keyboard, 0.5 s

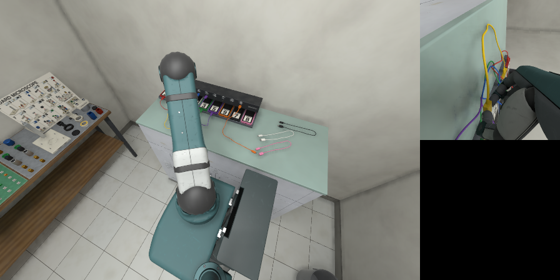R -110 739 653, 43 66 62, -82 0 57, 4, tips 17 33 107, 18 60 108, 7 44 63. Base. Head -66 55. Camera 784, 0 82 57, 100 0 0

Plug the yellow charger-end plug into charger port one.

> a50 r16 w79 q3 x4 thumb 0 2 -1 index 1 -2 -2 middle 0 1 0
